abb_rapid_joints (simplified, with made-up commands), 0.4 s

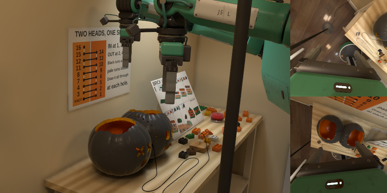R joints 104 15 -91 69 -78 97 -123, 684 -49 1166, 0 0 -100, -5 -100 0, 110. L joints 118 64 -106 97 103 -98 33, 566 420 1163, 0 0 -100, 0 -100 0, 110. Torso joints 668. Base. Camera 636 1220 1345, -2 -97 -24, -100 1 5
T_ROB_R: MoveAbsJ [104.4,15.4,-91.1,69.1,-78.1,97.5,-122.9], v10, fine, tool0;
T_ROB_R: g_MoveTo 110.0;
T_ROB_L: MoveAbsJ [118.5,63.7,-105.7,97.3,103.5,-98.2,32.9], v10, fine, tool0;
T_ROB_L: g_MoveTo 110.0;
Set_torso [668.3];
Set_base [0.0,0.0,0.0];

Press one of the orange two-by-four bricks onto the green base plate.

T_ROB_R: MoveAbsJ [102.6,25.7,-92.9,86.0,-79.1,93.6,-100.0], v200, fine, tool0;
T_ROB_R: g_MoveTo 40.8;
Set_base [0.0,0.1,0.0];
